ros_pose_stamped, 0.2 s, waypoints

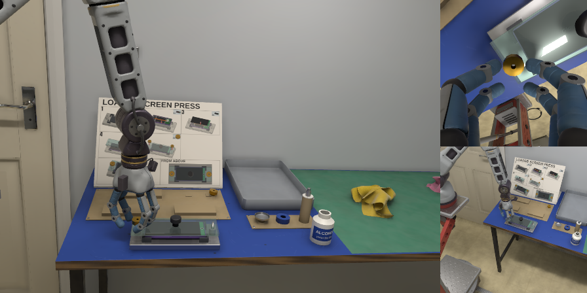R 373 -407 59, 0 0 -100, -52 -85 0, 30, tips 18 -23 146, 18 23 147, -18 22 146, -18 -21 146. Base. Camera -488 -453 540, 94 -17 -31, -15 -99 8
pose: {position: {x: 0.3734, y: -0.4067, z: 0.0586}, orientation: {x: -0.963, y: 0.270, z: 0.000, w: 0.002}}
gripper: {position: 0.0304}
thumb: {thumb_x: 0.0183, thumb_y: -0.0230, thumb_z: 0.1464}
index: {index_x: 0.0184, index_y: 0.0234, index_z: 0.1467}
middle: {middle_x: -0.0184, middle_y: 0.0216, middle_z: 0.1459}
ring: {ring_x: -0.0184, ring_y: -0.0213, ring_z: 0.1460}
base: {forward: 0.0000, left: 0.0000, turn_left: 0.000}

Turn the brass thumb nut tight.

pose: {position: {x: 0.3712, y: -0.4151, z: 0.0587}, orientation: {x: -1.000, y: 0.023, z: 0.001, w: 0.002}}
gripper: {position: 0.0299}
thumb: {thumb_x: 0.0183, thumb_y: -0.0233, thumb_z: 0.1465}
index: {index_x: 0.0184, index_y: 0.0232, index_z: 0.1468}
middle: {middle_x: -0.0184, middle_y: 0.0217, middle_z: 0.1460}
ring: {ring_x: -0.0184, ring_y: -0.0229, ring_z: 0.1469}
base: {forward: 0.0000, left: -0.0004, turn_left: 0.000}
